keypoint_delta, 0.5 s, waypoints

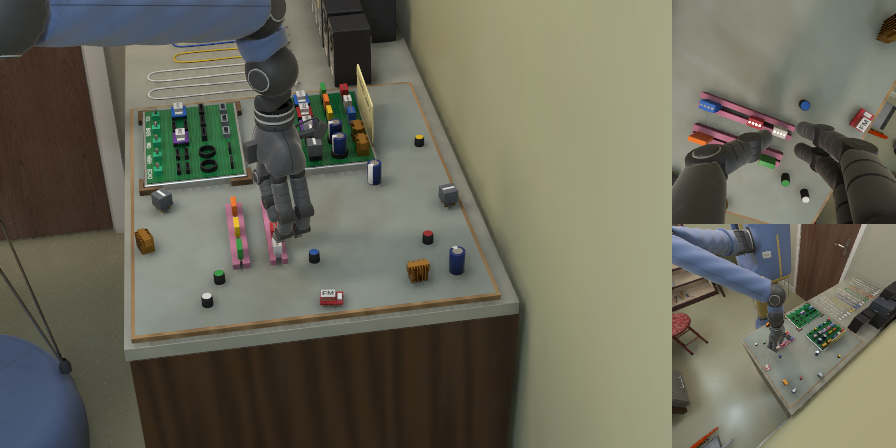R -114 1029 1422, 0 100 -1, 45 -1 -89, 29, tips 0 -26 176, 15 25 179, -15 25 178. Base. Camera 1112, -2 59 81, 100 3 0

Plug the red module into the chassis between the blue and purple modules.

R572513383521500511478501491t500500500i500500500m500500500 B500500500
